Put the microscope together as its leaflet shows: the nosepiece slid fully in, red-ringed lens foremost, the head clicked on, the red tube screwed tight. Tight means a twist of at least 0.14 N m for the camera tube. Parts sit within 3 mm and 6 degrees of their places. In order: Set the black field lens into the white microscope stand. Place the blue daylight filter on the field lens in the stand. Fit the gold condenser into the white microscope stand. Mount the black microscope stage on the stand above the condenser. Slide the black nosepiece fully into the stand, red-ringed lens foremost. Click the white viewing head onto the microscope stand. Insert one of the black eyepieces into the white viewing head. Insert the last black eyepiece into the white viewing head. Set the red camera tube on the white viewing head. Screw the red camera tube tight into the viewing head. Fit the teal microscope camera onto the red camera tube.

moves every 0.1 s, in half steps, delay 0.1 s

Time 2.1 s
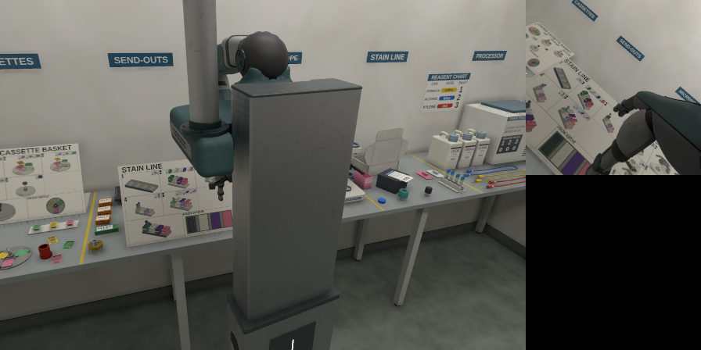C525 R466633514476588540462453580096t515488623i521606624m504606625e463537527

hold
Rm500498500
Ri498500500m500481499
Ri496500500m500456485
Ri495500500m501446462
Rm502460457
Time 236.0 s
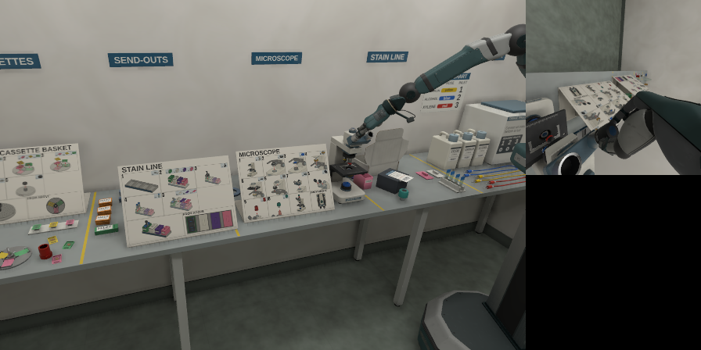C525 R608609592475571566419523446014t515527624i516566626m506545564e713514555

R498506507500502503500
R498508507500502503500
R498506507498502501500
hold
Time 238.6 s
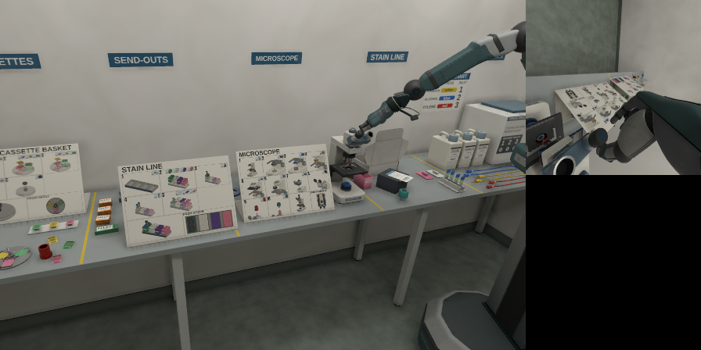C525 R610602586472570565420520444027t515518624i515576626m506543574e717510552

R505482485
hold
R502498499
hold
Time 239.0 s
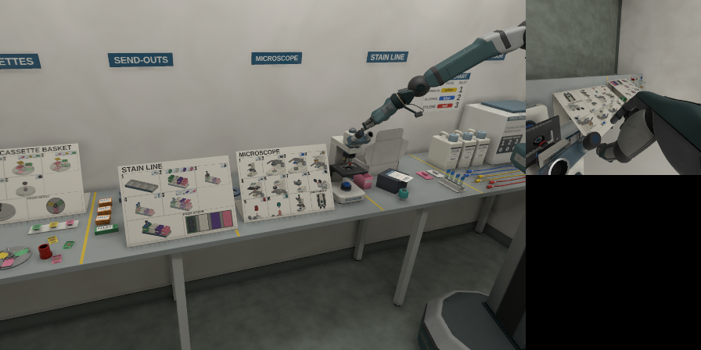C525 R611601585472570565420520443027t515518624i515576626m506543574e719509550

hold
B502500500
B510500503
B520500508
R494504500 B531500513
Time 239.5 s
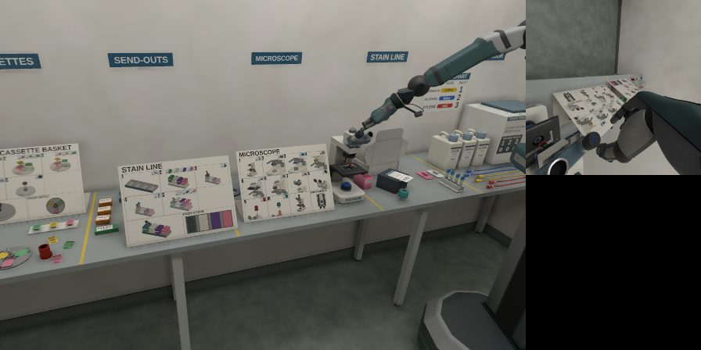C525 R607600583471570565421520443027t515518624i515576626m506543574e715509550

B541501517
B550501521
R497502500500500500500 B556501523
R497502500 B561501524
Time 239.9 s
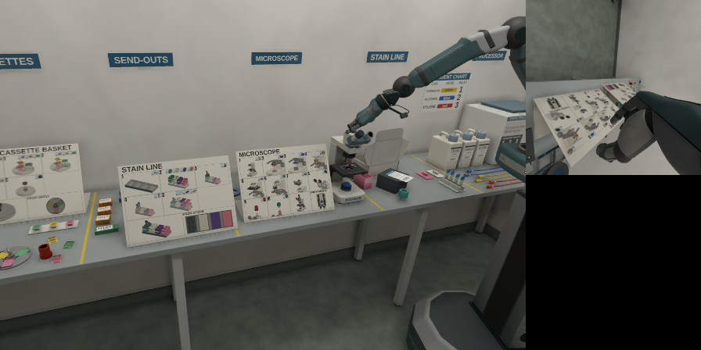C525 R584601573467570563424520438027t515518624i515576626m506543574e694509546

R499500498 B566502526
B568502527
B568502526
B566502525
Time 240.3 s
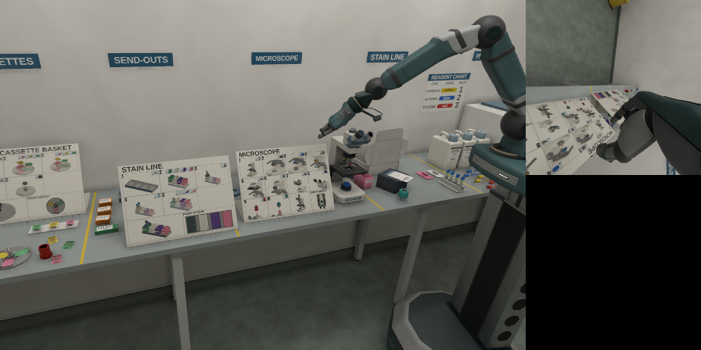C525 R553601555462570560430520432027t515518624i515576626m506543574e665509538

B563502524
B558501522
B552501519
B544501517
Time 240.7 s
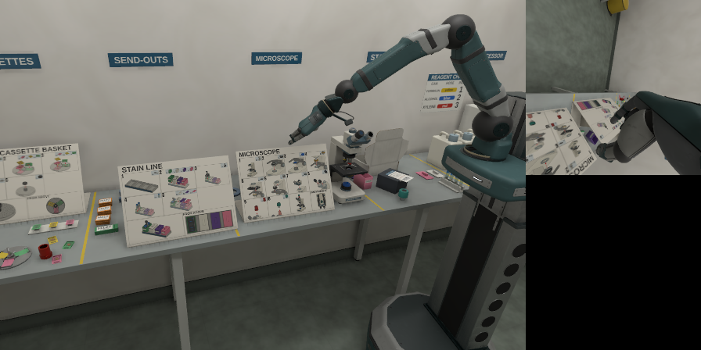C525 R526601539458571557434520427027t515518624i515576626m506543574e640509529

R504498503 B534501514
B524500509
B513500504
hold
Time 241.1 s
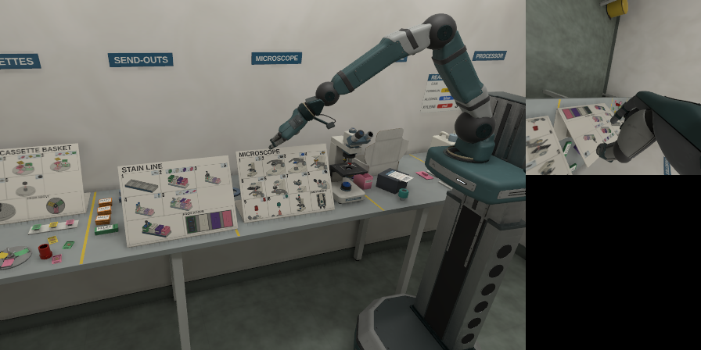C525 R515601532457570556436521426027t515518624i515576626m506543574e629509525

hold
hold
hold
hold
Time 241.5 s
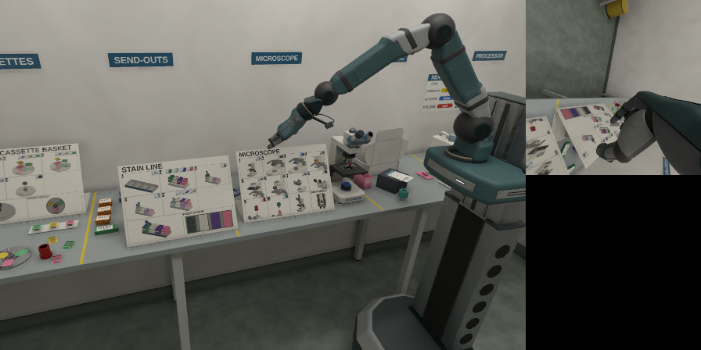C525 R516601532457570556436520426027t515518624i515576626m506543574e629509525

hold
hold
R505500520497506499500t501498500i500502500
R509502545495514498500
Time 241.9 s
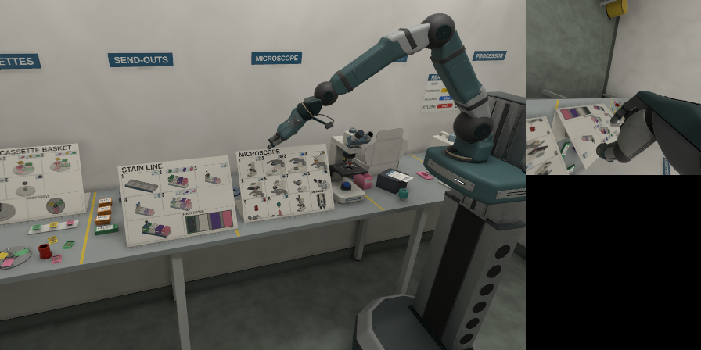C525 R516601533458571556435520426027t515518624i515576626m506543574e629508526

R515504571491522500500t500498500
R521506588488528499500
R527508598487530497500
R529508604487532497500
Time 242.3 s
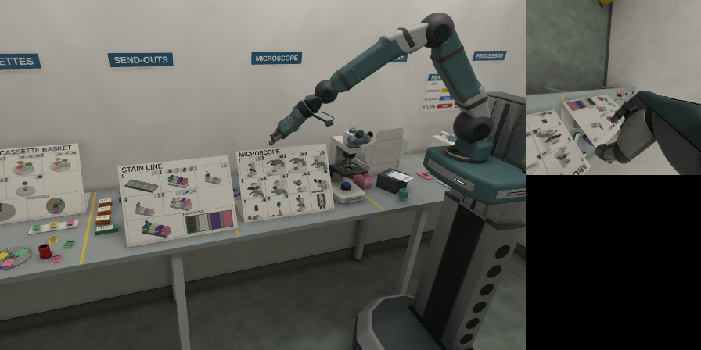C525 R521602550469576557423515438030t515516624i515578626m506543574e631508531

R531510607487534500500
R533512607487534502500
R535516606487534500500
R536518605487536500500
